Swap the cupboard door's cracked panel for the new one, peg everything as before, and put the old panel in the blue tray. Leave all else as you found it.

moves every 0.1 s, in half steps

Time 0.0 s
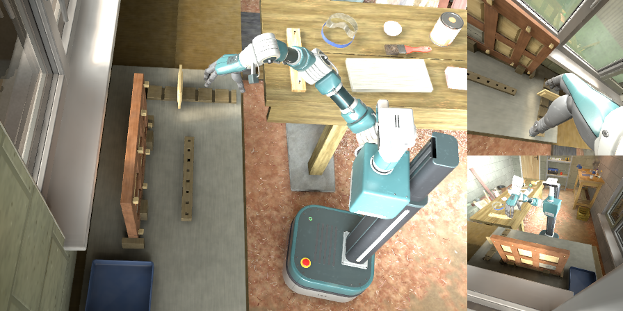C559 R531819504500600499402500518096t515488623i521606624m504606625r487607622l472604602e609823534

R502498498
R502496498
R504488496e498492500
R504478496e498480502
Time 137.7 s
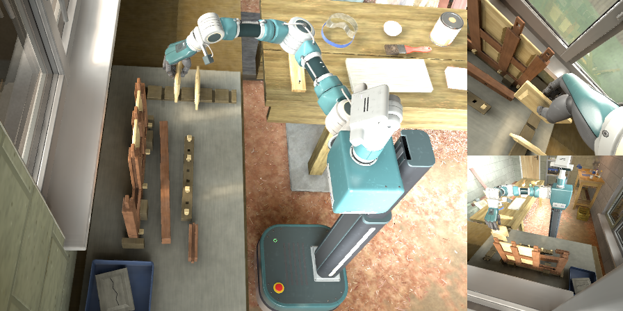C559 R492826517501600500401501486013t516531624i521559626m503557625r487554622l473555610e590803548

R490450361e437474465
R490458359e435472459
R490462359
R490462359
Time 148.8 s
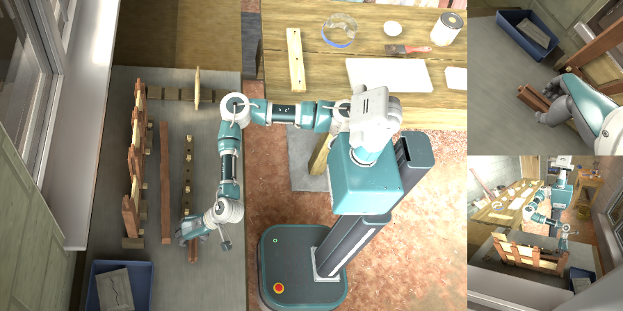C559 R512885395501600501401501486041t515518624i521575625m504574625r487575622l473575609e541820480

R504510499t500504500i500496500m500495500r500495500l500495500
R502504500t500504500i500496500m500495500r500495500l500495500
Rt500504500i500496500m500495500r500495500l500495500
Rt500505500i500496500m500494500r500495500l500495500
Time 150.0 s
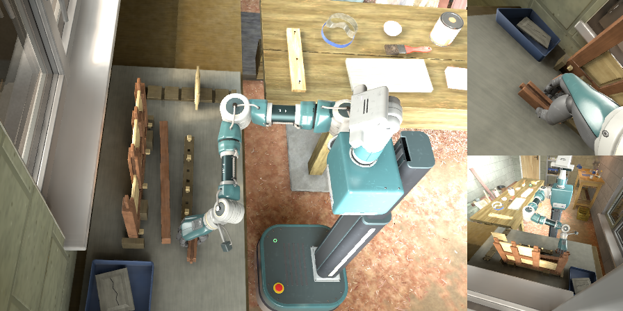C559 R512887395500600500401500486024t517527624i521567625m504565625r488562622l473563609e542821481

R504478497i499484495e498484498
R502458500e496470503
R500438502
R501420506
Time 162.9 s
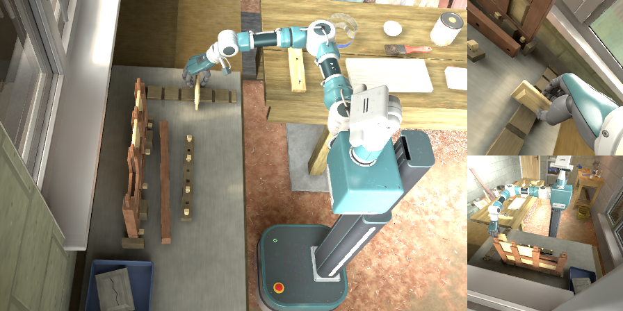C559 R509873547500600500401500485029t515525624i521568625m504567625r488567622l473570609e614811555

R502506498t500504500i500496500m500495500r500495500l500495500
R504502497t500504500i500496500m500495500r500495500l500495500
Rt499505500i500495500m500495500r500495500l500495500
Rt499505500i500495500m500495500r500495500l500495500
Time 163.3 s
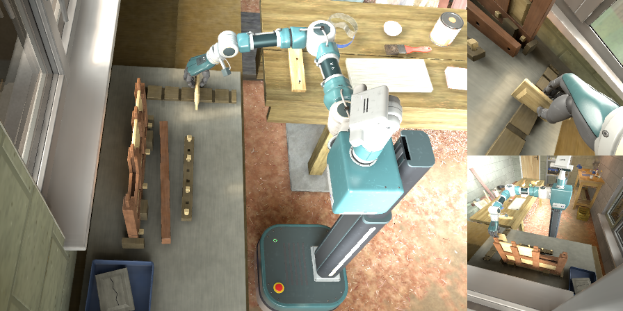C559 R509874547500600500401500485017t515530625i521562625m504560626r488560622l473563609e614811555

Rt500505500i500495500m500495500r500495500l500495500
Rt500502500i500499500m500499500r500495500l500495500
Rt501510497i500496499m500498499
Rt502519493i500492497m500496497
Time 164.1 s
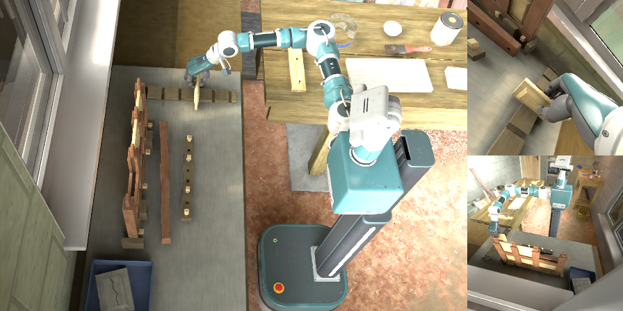C559 R509873547500600500401500485013t516532624i521561625m504558625r487556622l473557609e614811555

R501456496t501523492
R504436487
R504420477
R504400465m501494497r500498499
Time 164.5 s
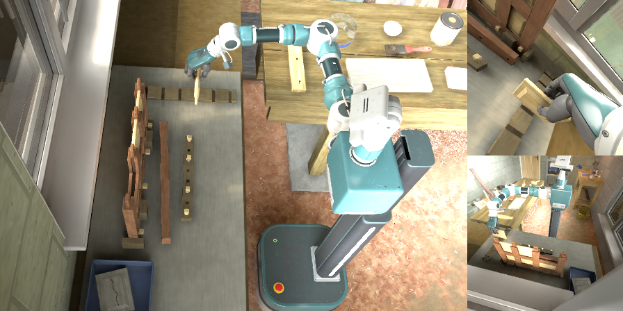C559 R510859545500600500401500485013t516532624i521561625m504558625r488555621l473556609e615810555

R501382451e489486498
R498376435e477484494
R495378420e462484491
R488394403e445484488
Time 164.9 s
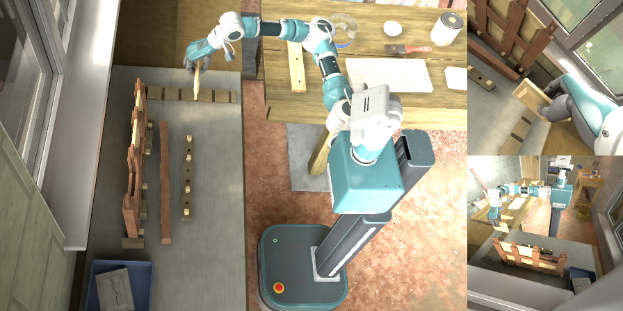C559 R508834530500600500401500486013t516532624i521561625m504558625r488556621l473556609e610807554

R481412386e432476482
R472436371
R468450363
R468460360500500500500
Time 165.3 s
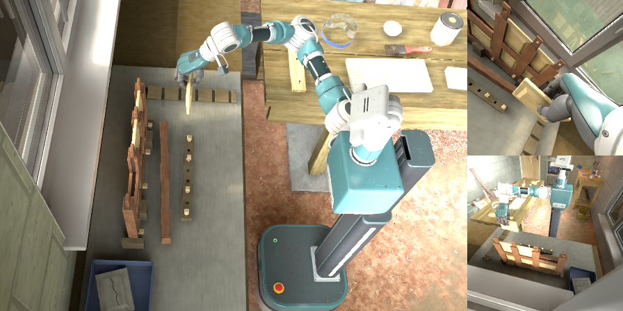C559 R502821503500600500401500486013t516532624i521561625m504558625r488556621l473556609e593802549

R468462360
R468462360e407466440
R468460360e410460429
R468460362e414462420
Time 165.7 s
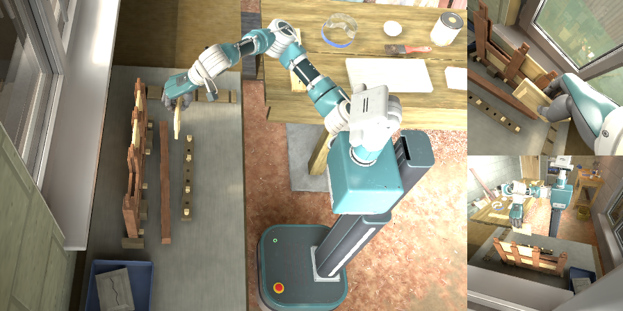C559 R494813473500600500401500486013t516532624i521561625m504558625r488556621l473556609e573795536

R468462362e418464411
R466462360500500502500e425462402
R464464360t500523491e431462391
R454470364e437468382
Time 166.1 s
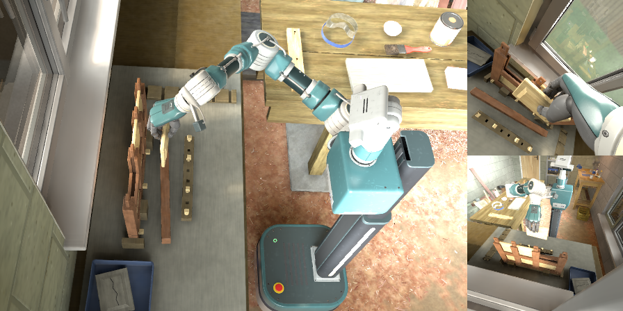C559 R486806444500600501401500486013t516532624i521561625m504558625r488556621l473556609e556786515

R442476375e447476378
R432490399e458488386
R431500425e469498400
R443506454e480504424
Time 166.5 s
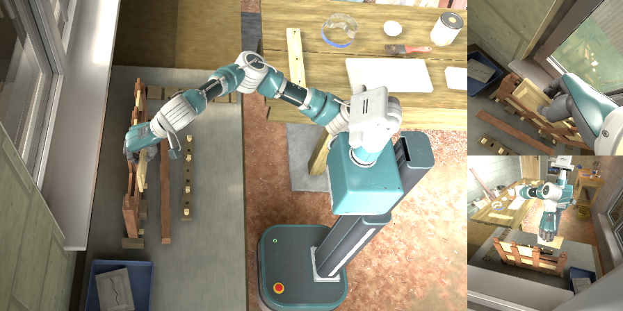C559 R471804424501600501401501486013t516533624i521561625m504559625r488556621l473556609e547782490

R458504473
R475504486
R486502492t499522491m500493497
hold
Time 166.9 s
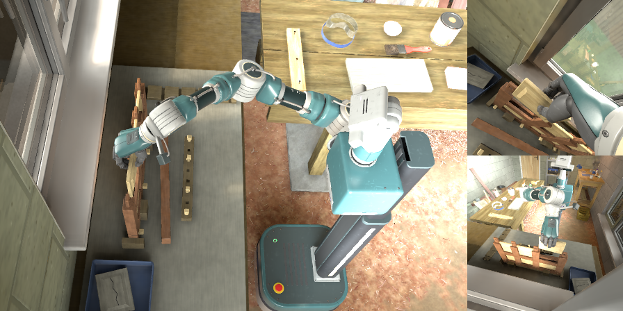C559 R466805421500600501401500486013t515532624i521561625m504559625r488556621l473556609e545783482

hold
R504498497
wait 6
Rt499522492i500490497l499505500
R504498497
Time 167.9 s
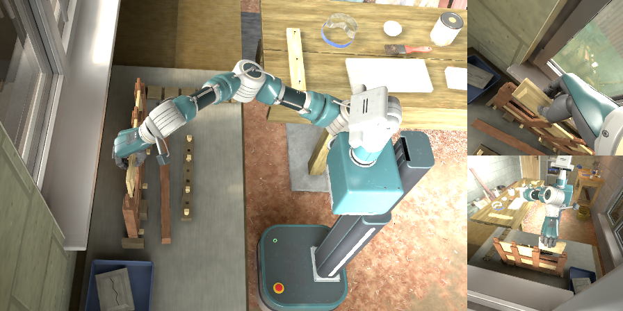C559 R466805421500600501401500486013t515532624i521561625m504559625r488556621l473557609e545783482

hold
Rl500501500
hold
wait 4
R500500498500498500500
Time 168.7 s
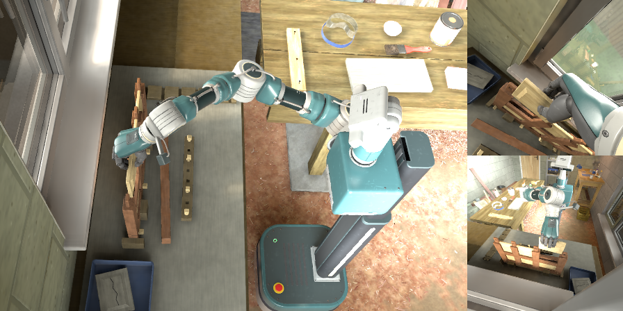C559 R466805421500600501401500486013t515532624i521561625m504559625r488556621l472561609e545783482

R498502500498498500500
R496502501498496500500
R496500501498496502500
R496500499496496503500
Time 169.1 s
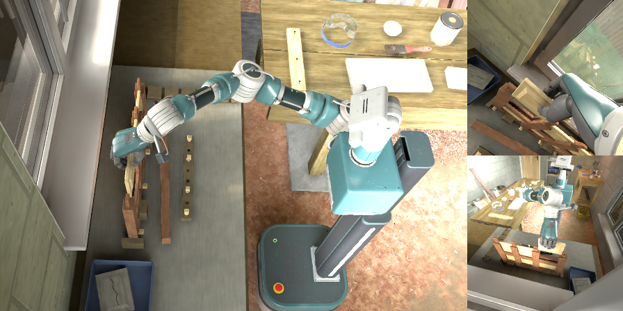C559 R464806421499600499401499483013t515532624i521561626m504559625r488556621l472561609e545784482

R498502498
R500506500
R502508500
R502510498
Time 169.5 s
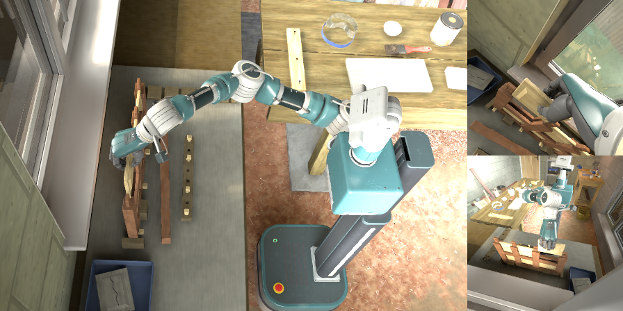C559 R463808422499600498402498482013t515532624i521561626m504559625r488556621l472561609e544785483

R504510497
R504514497
R504514499
R504510497
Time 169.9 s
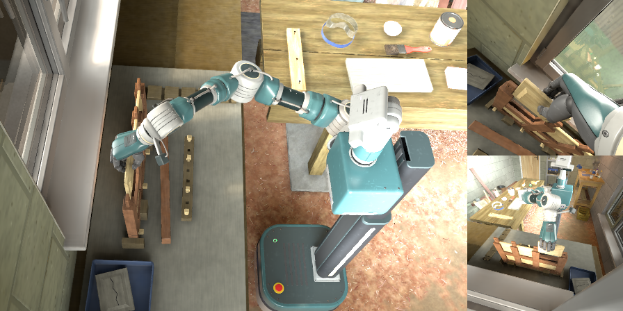C559 R463811422499600498402498482013t515532624i521561626m504559625r488556621l472561609e544787484

R504506497
hold
hold
hold
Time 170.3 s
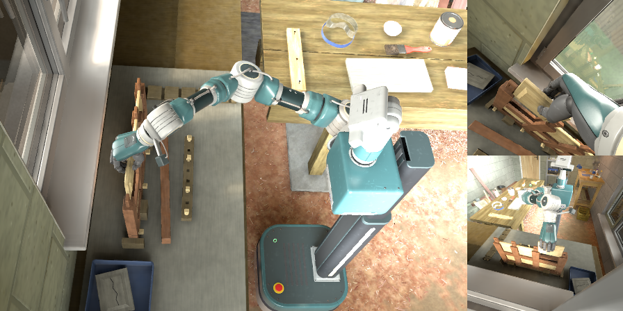C559 R463812422499600498402498482013t515532624i521561626m504559625r488556621l472561609e544787484

R504514497
R504534497
R502556500
R502566500e497530515
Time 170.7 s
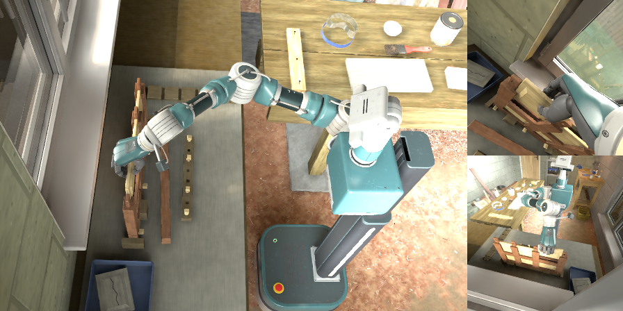C559 R463820422499600498402498482013t515532624i521561626m504559625r488556621l472561609e543791486

R504560497e498526513
R504544497e497524507
R504530497e499518504
R504520497
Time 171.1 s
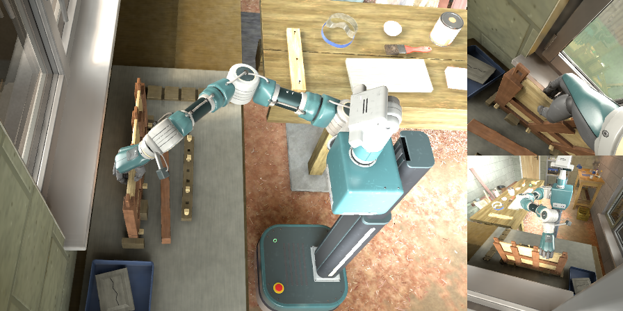C559 R463830422499600498402498482013t515532624i521561626m504559625r488556621l472561609e543796489

R504514497
R504510497
hold
hold
hold
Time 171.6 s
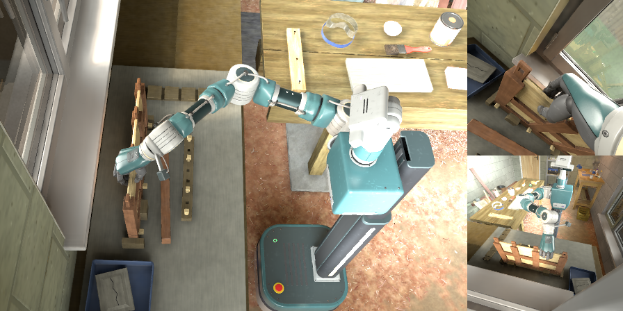C559 R464831422498600498402498482013t515532624i521561626m504559625r488556621l472561609e543797489

Rt499511497i500495499m500496499r500498499
Rt501500500i500499500m500499500r500500501
Rt500499500i500501500m500501500r500501500l500501500
Rt500499500i500502500m500502500r500502500l500502500
Rt499499500i500503500m500503500r500503499l500503500
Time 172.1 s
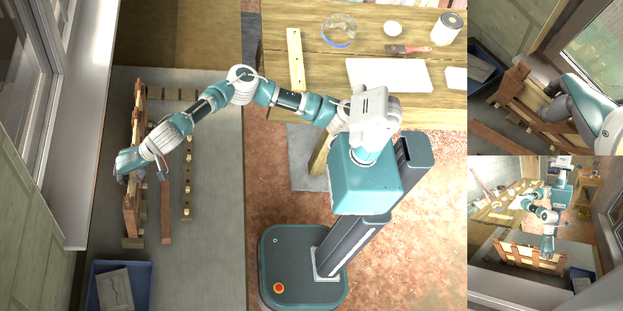C559 R464832422499600498402498482017t515530624i521563626m504560626r487558622l472562609e543797489

Rt500498500i500503500m500503500r500503500l500504500
Rt500492500i500507500m500509500r500508500l500509500
R502494498t500488500i500512500m500512500r500515500l499514500
R503480495t500484500i500516500m500513500r500519500l499516500
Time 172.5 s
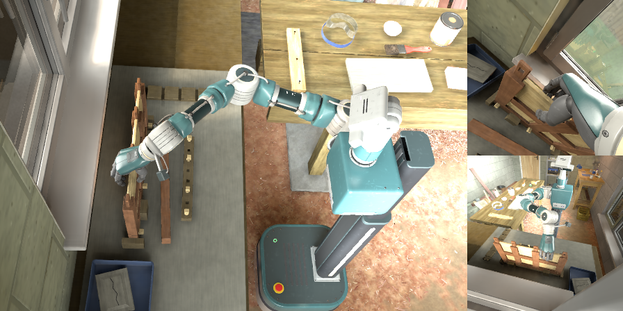C559 R464831421499600498402498482037t515521624i521573626m504571626r487570621l472574609e543797489

R505462493t500489500i500511500m500513500l500512500
R511448492r500509500l501506500
R521444492l501502500
R554458494
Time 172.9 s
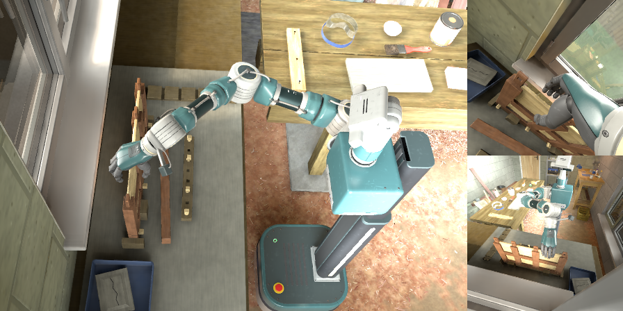C559 R467821420498600498402498482054t515512624i521581626m504582626r487582622l473583609e543793487

R586480500e515484548
R601500510e520492563
R595518519e520504563
R562550535502498498500e518526562
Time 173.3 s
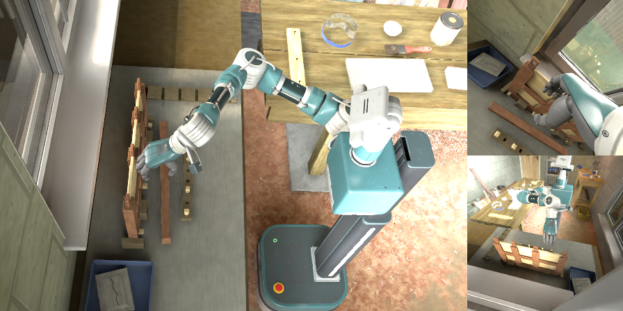C559 R486822423498600498402497482055t515512624i521581626m504582626r487582622l473583609e547791500

R523580549e517540560
R502596557502498498500
R500594557502498498500
R500592557502498498500
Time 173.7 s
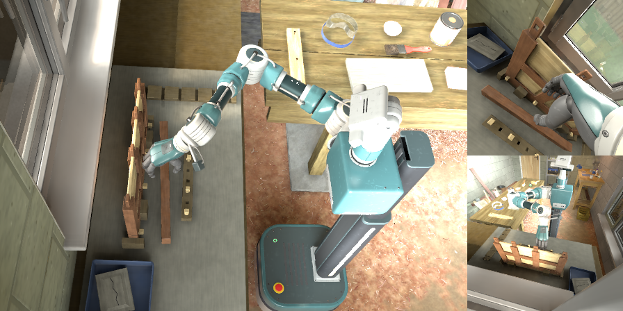C559 R487841435499600499402499481055t515512624i521581626m504582626r487582622l473583609e551800512

R500592557502498498500
R500594557
R498592557502498500500e525538538
R501588547
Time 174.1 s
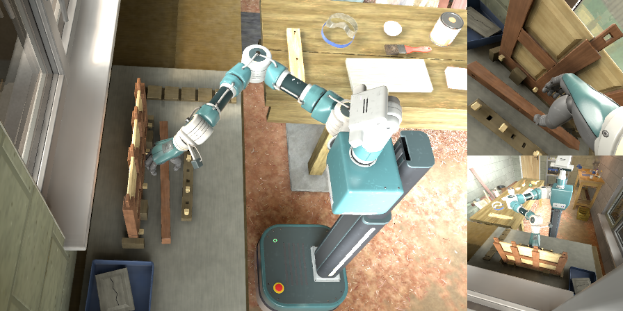C559 R486862448500600500402501479055t515512624i521581626m504582626r487582622l473583609e557810521

R500582533
R501564518
R501546506502500500500
R502526500
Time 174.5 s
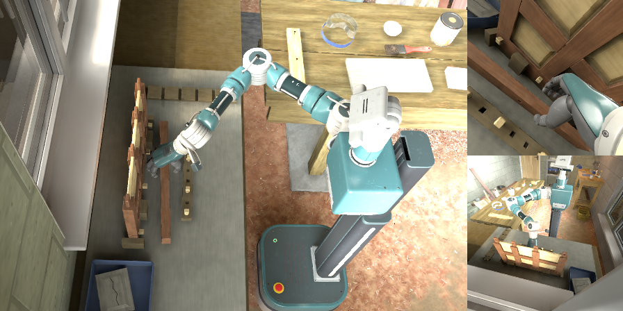C559 R486874452501600501402501479055t515512624i521581626m504582626r487582622l473583609e559816524

R504516497
hold
hold
hold
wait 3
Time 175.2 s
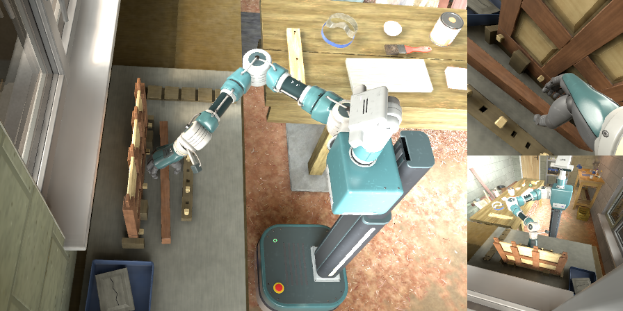C559 R486876452501600501402501479055t515512624i521581626m504582626r487582622l473583609e559817523

R500520498t500504500i500497500m500497500r500497500l500498500
R500540498t500506500i500495500m500494500r500495500l500495500
R500548498r500495500
R499542496498500500500t500504500i500494500m500494500r500495500l500496500e499514494
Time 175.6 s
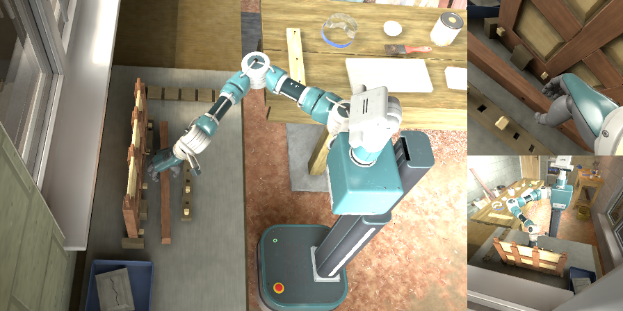C559 R486882452501600501402501479045t515517624i521577626m504577626r487578622l473579609e559821522

R499532496t500504500i500493500m500494500r500495500l500496500
R500518498t500504500i500493500m500494500r500495500l500496500
Rt500504500i500493500m500494500r500495500l500496500
Rt500504500i500493500m500494500r500495500l500495500
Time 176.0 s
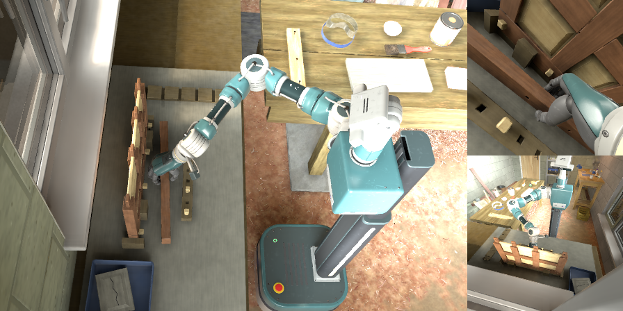C559 R485887451501600500402501479034t515521624i521569626m504570626r487572622l473575609e558822522

Rt500504500i500497500m500494500r500495500l500495500
Rt500505500i500498499m500494500r500495500l500495500
R504500499t499500500m500494500r500495500l500495500
Rt500506499i500493499m500498499r500492500l500492500
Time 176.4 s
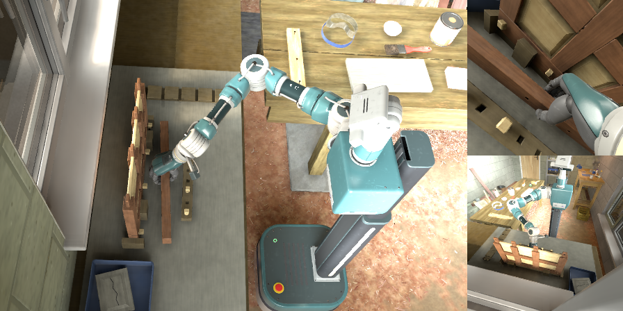C559 R485887452501600500402501479028t515523625i521567626m504564627r487565622l473568609e559822522

Rt501518495i499487497m500496497r500493500l500492500
Rt503529490i499483495m500493496
Rt503531489i499483494r501496498
Ri499482494m501492497r501495498l500498500
